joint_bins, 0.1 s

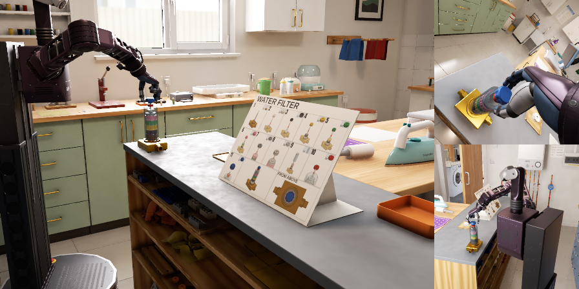R joints 122 52 -122 127 75 -47 49, 449 -108 211, -1 -1 -100, 84 54 -2, 45, tips 12 10 104, 20 68 105, 6 68 105, -8 34 55, -18 33 50. Torso joints 723. Base. Camera 447 -1765 419, 16 96 -24, 99 -17 -1

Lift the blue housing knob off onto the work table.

127 115 130 131 121 100 180 145 128 128 128 128 128 128 128 128 128 128 128 128 128 128 128 129 128 128 128
